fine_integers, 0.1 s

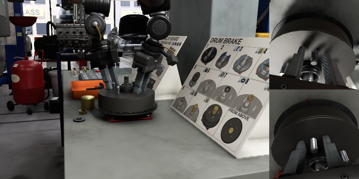R 538 -38 98, -22 22 -95, -71 -70 0, 32. L 462 37 99, 22 -22 -95, 72 69 1, 32. Camera 290 -846 274, 27 94 -21, 96 -27 0
53796,-3813,9766,-27595,11515,4343,3201,46213,3739,9880,11109,26113,-1696,3201

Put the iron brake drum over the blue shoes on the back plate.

53841,-3923,9906,-27575,11525,4386,3201,46250,3731,10012,11130,26191,-1724,4701
